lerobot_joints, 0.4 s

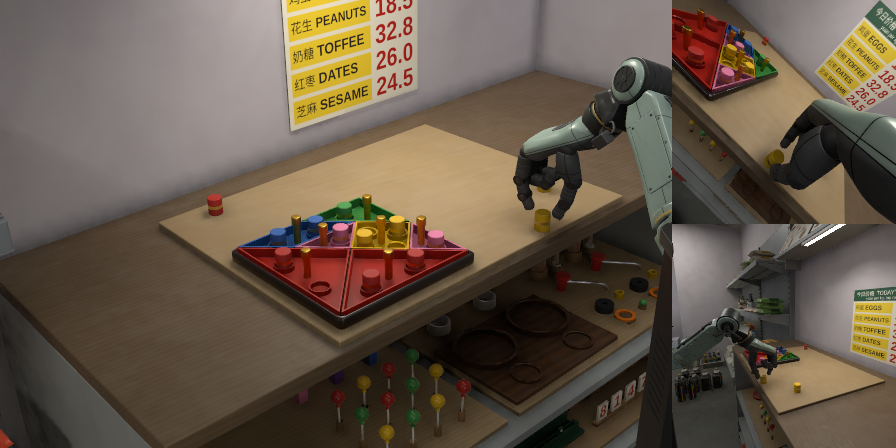R joints -4 -9 133 28 -94 -38, 424 135 57, 3 3 -100, 62 78 4, 18, tips 19 30 148, 20 82 150, 8 52 89, -14 48 80. Torso joints 676. Base. Camera -898 451 726, 89 2 -46, 0 -100 -4
{"j1.pos": -3.9, "j2.pos": -9.2, "j3.pos": 133.0, "j4.pos": 28.2, "j5.pos": -94.2, "j6.pos": -38.1, "grip.pos": 15, "thumb_x.pos": 19.5, "thumb_y.pos": 30.3, "thumb_z.pos": 148.5, "index_x.pos": 20.1, "index_y.pos": 81.8, "index_z.pos": 150.1, "middle_x.pos": 8.2, "middle_y.pos": 52.3, "middle_z.pos": 89.4, "ring_x.pos": -13.7, "ring_y.pos": 48.5, "ring_z.pos": 79.5, "t1.pos": 676.1, "forward.pos": 0.0, "left.pos": 0.0, "turn_left.pos": 0.0}

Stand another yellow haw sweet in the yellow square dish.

{"j1.pos": -3.9, "j2.pos": -9.8, "j3.pos": 132.0, "j4.pos": 28.1, "j5.pos": -92.7, "j6.pos": -38.8, "grip.pos": 7, "thumb_x.pos": 19.5, "thumb_y.pos": 36.5, "thumb_z.pos": 148.5, "index_x.pos": 20.6, "index_y.pos": 73.8, "index_z.pos": 150.1, "middle_x.pos": 8.2, "middle_y.pos": 52.4, "middle_z.pos": 89.5, "ring_x.pos": -13.0, "ring_y.pos": 48.0, "ring_z.pos": 79.5, "t1.pos": 676.2, "forward.pos": 0.0, "left.pos": 0.0, "turn_left.pos": 0.0}
